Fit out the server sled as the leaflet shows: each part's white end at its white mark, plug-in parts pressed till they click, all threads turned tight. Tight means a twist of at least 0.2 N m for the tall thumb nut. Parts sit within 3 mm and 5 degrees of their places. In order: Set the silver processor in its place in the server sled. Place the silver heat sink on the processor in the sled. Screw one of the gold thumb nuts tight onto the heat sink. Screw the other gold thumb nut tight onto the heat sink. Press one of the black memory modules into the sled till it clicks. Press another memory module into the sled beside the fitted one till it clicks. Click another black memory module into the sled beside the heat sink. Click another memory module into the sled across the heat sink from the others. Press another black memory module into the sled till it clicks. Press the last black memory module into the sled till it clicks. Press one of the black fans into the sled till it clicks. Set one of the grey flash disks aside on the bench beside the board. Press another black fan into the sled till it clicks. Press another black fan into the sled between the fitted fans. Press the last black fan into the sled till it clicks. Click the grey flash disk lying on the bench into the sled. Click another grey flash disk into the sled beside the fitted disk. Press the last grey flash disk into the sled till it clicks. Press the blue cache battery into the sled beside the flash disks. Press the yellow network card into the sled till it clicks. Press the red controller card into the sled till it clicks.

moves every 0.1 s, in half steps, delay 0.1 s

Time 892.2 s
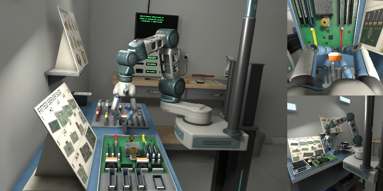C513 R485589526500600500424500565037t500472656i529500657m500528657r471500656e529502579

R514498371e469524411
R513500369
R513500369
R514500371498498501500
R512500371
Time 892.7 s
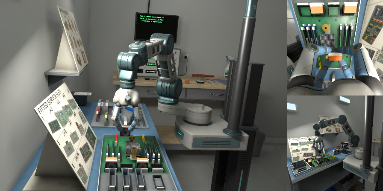C513 R489589491500600501423500564037t500472656i529500657m500528657r471500656e522508553

R512504378
R511514397
R510530416
R506548444
R502558466
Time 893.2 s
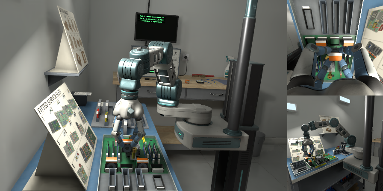C513 R493596465500600501423500563037t500472656i529500657m500528657r471500656e520517530

R500548487498498501500
R499530498e496516499
R501514502
R499504502
hold
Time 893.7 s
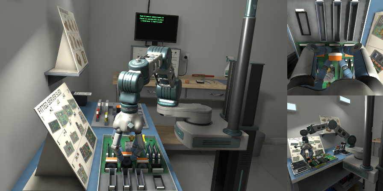C513 R493603464500600500422500563037t500472656i529500657m500528657r471500656e519521528

hold
R502504501498504501500
R504508501499506502500
R504512501t500520491i466501480r534501480
R502512499
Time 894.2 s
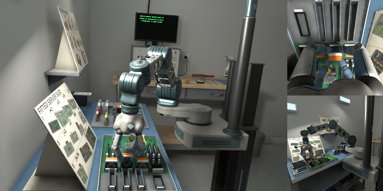C513 R493605464499600500424500565037t500472656i529500657m500528657r471500656e520521529

R500514500
R500514500
R500518500
R500522500
R500522500
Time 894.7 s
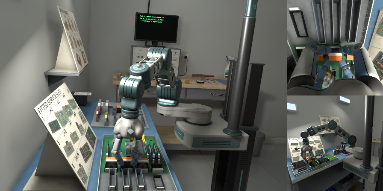C513 R493608464499600499424500565037t500472656i529500656m500528657r472500656e520522528

R500528500
R500530500t500521489i466500481r533500481
hold
R500520500
R500512500
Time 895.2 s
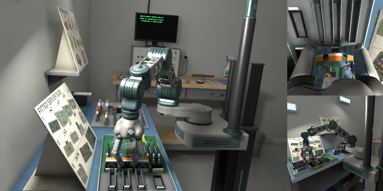C513 R493609464499600499424500565037t500472655i529500656m500528656r472500656e520522528

R500504500
R500500500
hold
R500500500
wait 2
Rt500511496i482500492m500482492r518500492
Rt500499500i499500500m500500499r501500500
Rt500498500i502500500m500502500r498500500
Rt500496500i504500500m500504500r496500500
Rt500496500i504500500m500504500r496500500
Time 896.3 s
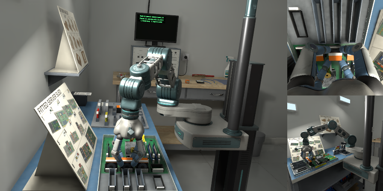C513 R493609464499600500424499565042t500469656i531500657m500530657r469500656e520522528

hold
Rt500500499
Rt500499500i502500500m500503500r498500500
R500494500t500497501i503500500m500504500r497500500
R500484500m500503501r497500501
R501466502m500502501
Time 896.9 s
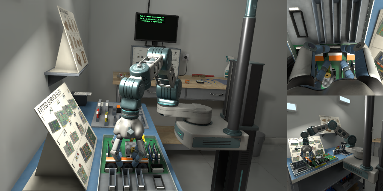C513 R493607464499600500424500565054t500464656i537500657m500537657r464500657e520521528

R499448504t500498501r498500501
R499446517502504499500
R496458535502508499500
R492474557500514500500
R490488580500520500500
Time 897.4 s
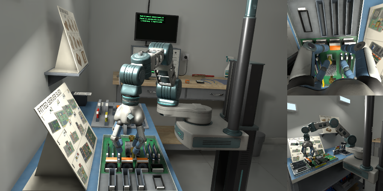C513 R493597469499600500427499568057t500462657i538500657m500538658r462500658e521517533

R488498601499526498500
R487500617499530498500
R487500625502532499500e514472598
R488500627502532499500e516478595
R486500627502532499500
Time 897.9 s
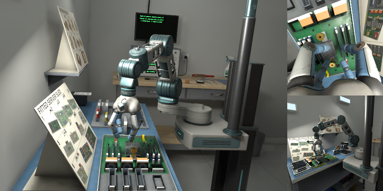C513 R489596502499600500449500586057t500462657i538500657m500538658r462500658e524507560

R483500626499532498500
R485500625499532498500
R486500627502532499500
R486500627502532499500
R485500625502532499500
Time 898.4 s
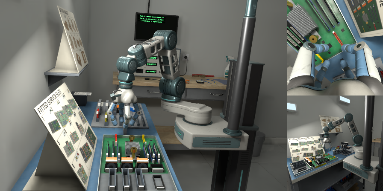C513 R484596536499600500477500597057t500462657i538500657m500538658r462500658e530501583

R485500625500532500500
R486500627500532500500
R486498627501532498500
R486500627501532498500
R485500625502532499500
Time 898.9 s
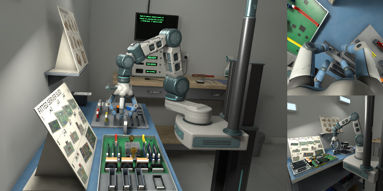C513 R480596570500600499507501600057t500462657i538500657m500538658r462500658e538499600

R486500627502532499500
R485500625500532500500e515506544
R485500625501534502500
R488500627502532501500
R485500625502532499500
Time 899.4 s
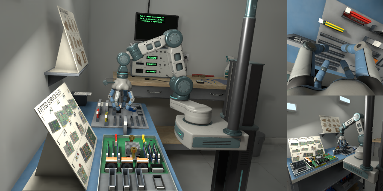C513 R476596604500600499537501593057t500462657i538500657m500538658r462500658e541500611

R484502624500532500500
R486502621500532500500
R488510608502528499500
R489526589502522499500
R492534565502516501500
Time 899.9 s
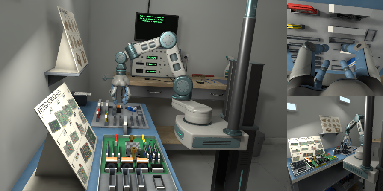C513 R472599634501600499560500580057t500462657i538500657m500538658r462500658e536503620

R496532543502510501500
R498520521501506502500
R498508507
hold
hold
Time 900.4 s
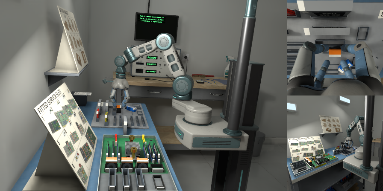C513 R471603640500600499564501577057t500462657i538500657m500538658r462500658e533505623

hold
R499506498502500499500
R498514499
R497520497501498498500e491512505
R499522498
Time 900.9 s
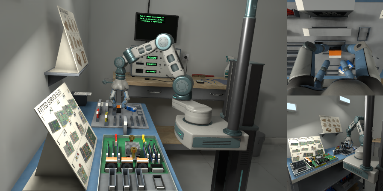C513 R471606640501600500564499577057t500462657i538500657m500538658r462500658e532506623

R500518500
R500512500
R500506500
R500502500
hold
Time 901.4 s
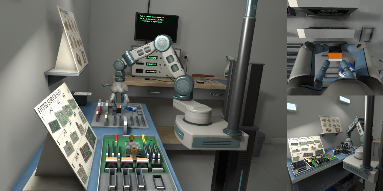C513 R471609640501600501564499577057t500462657i538500657m500538658r462500658e531507624

hold
Rt500505500i496500500m500494500r505500500
hold
Rt500505500m500494500r505500500
Rt500505500i496500501m500494500r505500500
Rt500505500i496500501m500494500r505500500
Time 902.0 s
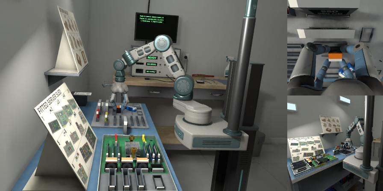C513 R471609640501600501564499577044t500468657i533500657m500531658r468500658e531507624

Rt500499500i496500500m500499500r505500500
Rt500501499i498500499m500497498r502500499
Rt500511496i485500494m500483493r515500494
Rt500521491i472500486m500470485r528500486
Rt500525487i463500479m500463478r536500479
Rt500524488m500464479
Ri465500481
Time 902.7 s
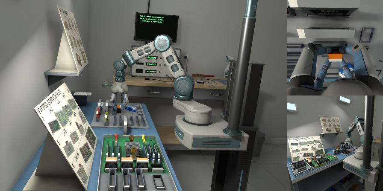C513 R471609640501600501564499577037t500471656i529500657m500528657r472500657e531507624

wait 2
R500488500
R500474500
R499454498
R501436496500498500500
R504432486500490500500
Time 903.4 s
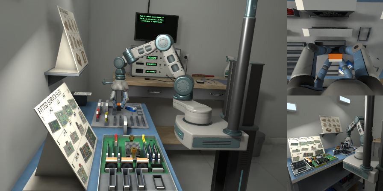C513 R471602639501600501563499577037t500471656i529500657m500528657r472500657e534505622

R509440472500480500500
R513462452500464500500
R517480437499450498500
R522492418499434498500
R525498403499424498500
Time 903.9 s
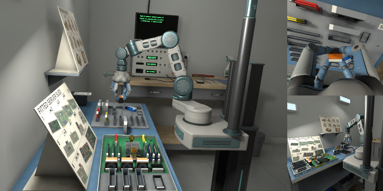C513 R474590628500600501536499593037t500471656i529500657m500528657r472500657e542501617

R529500395499420498500
R529500395498420499500
R529502395498420499500
R529500395499418498500
R529500395499418498500
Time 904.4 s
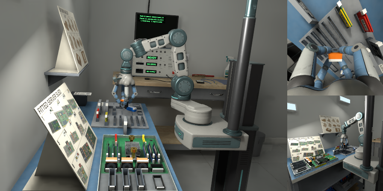C513 R482591600500600501463499593037t500471656i529500657m500528657r472500657e548498610

R528500396498418499500
R528500398498418499500
R529500395499420498500
R529500395499420498500
R528500396498418499500
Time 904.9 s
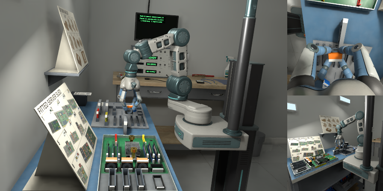C513 R490591572500600501409500541037t500471656i529500657m500528657r472500657e547498604

R528500396498418499500
R529500395500420500500
R529500395500420500500
R529500395498418499500
R529500395498418499500
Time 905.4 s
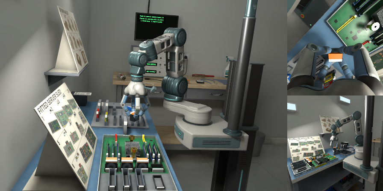C513 R499591544500600501406501466037t500471656i529500657m500528657r472500657e541498593

R529500395500418500500e478516440
R529500395500418500500e479516435
R530500397498420499500
R527500394498420499500
R528502396498418501500
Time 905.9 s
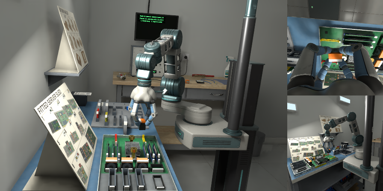C513 R507591516501600501456501410037t500471656i529500657m500528657r472500657e534502575

R530500397498418501500
R530500397500418500500t500522489
R528500396500418500500
R528504396498420501500
R527516402498424499500
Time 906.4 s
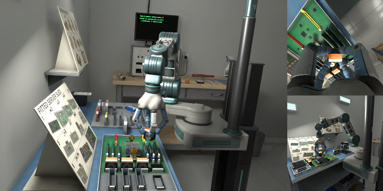C513 R514591491500600501524501403037t500471656i529500657m500528657r472500657e532505557

R526530411498430501500
R520548427498442501500
R516558447498456501500
R509550468498474501500
R504532484498488501500
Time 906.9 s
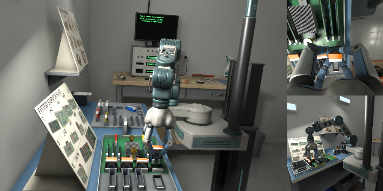C513 R521602468500600501576500434038t500471656i529500657m500528657r472500657e532514534

R501516496498496501500
hold
hold
R500498500500500500500
hold
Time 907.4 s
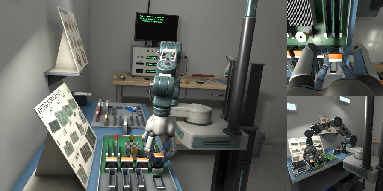C513 R521605467500600500578500437038t500471656i529500657m500528657r472500657e532515533

hold
R498500501500502500500
R498504501
R499508498502502499500
R500510500
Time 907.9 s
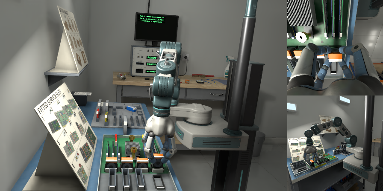C513 R521606466500600501577500436038t500471656i529500657m500528657r472500657e531516533

R500512500e499510496
R501516502e499510498
R500518500e499508498
R500520500e499506498
R500522500e499510496
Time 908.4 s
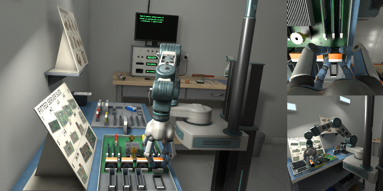C513 R521609466500600501577500436037t500471656i529500657m500528657r472500657e531517532

R500530500
R500530500
hold
R500520500
R500512500
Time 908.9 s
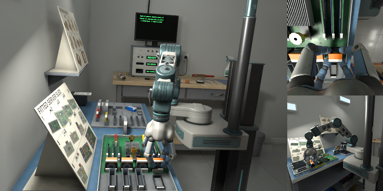C513 R521610466500600500577500436037t500471656i529500657m500527657r473500656e531518532

R500506500
R500502500
R500500500
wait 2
Rt500512496i481500492m500481492r518500492
Rt500501500i499500500m500501500r499500500
Rt500498500i502500500m500502500r498500500
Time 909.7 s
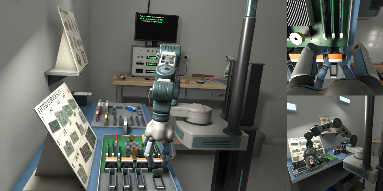C513 R521610466500600501577500436039t500470656i530500657m500528657r472500657e531518532

R500502500t500496500i504500500m500504500r496500500
hold
hold
hold
Rt500499500i502500500m500504500r497500500
Rt500498500r496500500
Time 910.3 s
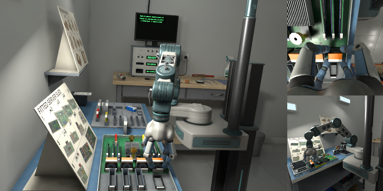C513 R521610466500600501577500436048t500466657i535500657m500533657r467500657e531518532

Ri502500500m500504500
R500494500t500498500
R500486500t500499501i501500500r499500501
R500478500t500499501
R500472500
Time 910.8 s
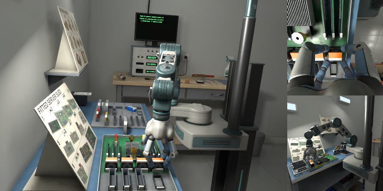C513 R521607466500600501577500436055t500463657i537500657m500537657r463500657e531517532

R500476500
R500488500
hold
hold
R498490507500506500500t500505500i496500500m500496500r506500500
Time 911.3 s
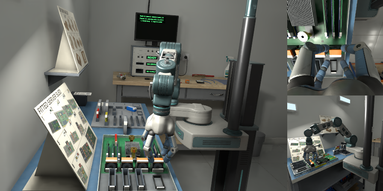C513 R521604466500600501577500436055t500463658i537500657m500537657r463500658e531516533

R494478516500514500500
R489464533500528500500t500505500i496500500m500496500r506500500
R484456544500542500500t500504500i496500500m500496500r504500500
R478466561500558500500i496500500m500496500
R474482574500570500500t500506498i492500498m500492498r509500497
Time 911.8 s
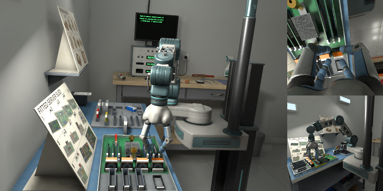C513 R517596476500600501553500415042t500470658i531500657m500531657r470500658e531510543

R470494582500576500500t500501500i498500500m500498500r501500500
R469498584499580498500r499500500
R469500584499580498500
R469500586502580499500
R469500586502580499500
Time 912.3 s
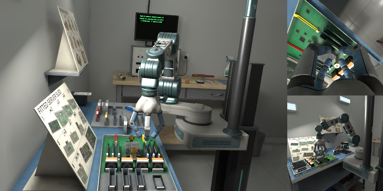C513 R509595498501600500482500402038t500471658i528500657m500529657r472500657e531504562

R469500584500580500500
R469500586500582500500
R469500586502582499500
R469500584502580499500e515500556
R469500584502580499500e514498554
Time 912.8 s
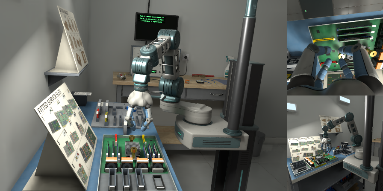C513 R500595521500600499420500441038t500471658i528500657m500529657r471500657e534501579

R469500586500580500500
R469500584500580500500
R469500584502582499500
R469500586502580499500
R470500582500578500500
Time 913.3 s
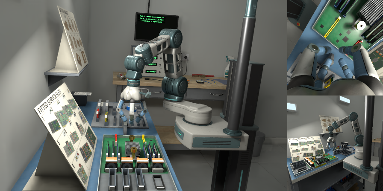C513 R492595544500600500401500512038t500471658i528500657m500529657r471500657e537500591

R473500577500574500500
R478504567502562499500
R480508552502550499500
R487514535501534502500
R494518521501520502500
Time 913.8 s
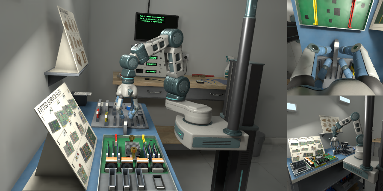C513 R486597560500600500421500561038t500471658i528500657m500529657r471500657e539499598

R497512509
R499504502500502500500
hold
R500500500
hold
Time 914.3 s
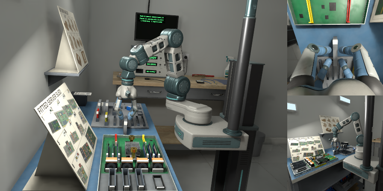C513 R485598561500600500423500564038t500471658i528500657m500529657r471500657e538500598

R499504502
R500506506502500499500
R500510506
R499516504
R499518502
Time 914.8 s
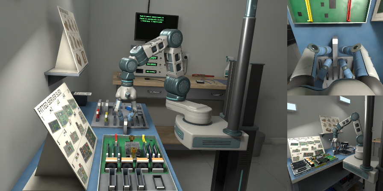C513 R485601563500600500423500564038t500471658i528500657m500529657r471500657e537500597

R501518502
R500512500
R500506500
R500502500
hold
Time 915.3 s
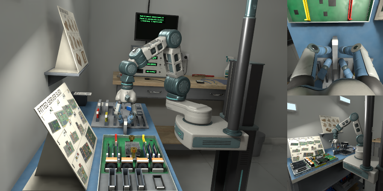C513 R485604563500600500423500564038t500471658i528500657m500529657r471500657e536500596

hold
Rt500505500i496500500m500496500r505500500
hold
Rt500505500i496500500m500496500
Rt500505500i496500500m500496500r505500500
Rt500505500i496500500m500496500r505500500
Rt500503500i496500500m500496500r505500500
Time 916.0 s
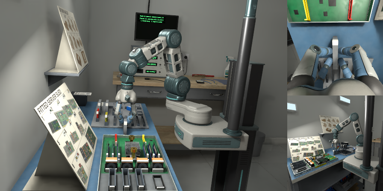C513 R485604563500600500423500564027t500478658i524500657m500524657r477500657e536500596

Ri499500500m500499500r501500500
Rt500511494i484500492m500485492r515500492
Rt500521488i470500482m500471482r529500482
Rt500527483i462500473m500462474r538500473
R500500500t500525484i463500474r536500474
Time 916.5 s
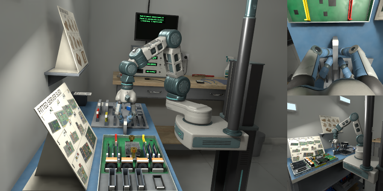C513 R485604563500600500423500564020t500481656i521500656m500521656r481500656e536500596

Rt500524485i464500475m500465476r535500475
hold
hold
R500488500
R500474500
R499454498
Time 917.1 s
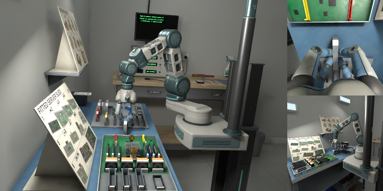C513 R485602563500600500423500564019t500482656i520500656m500520656r482500656e537500597

R501440496
R499440484
R499452467
R498474444
R498490423
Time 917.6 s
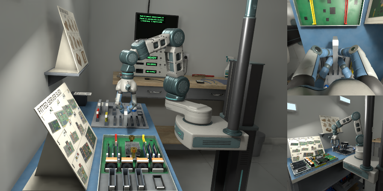C513 R485589558500600500423500564019t500482656i520500656m500520656r482500656e539499597

R496498401
R495500385e458516435
R497500378e458522427
R499500377
R496500374498498501500
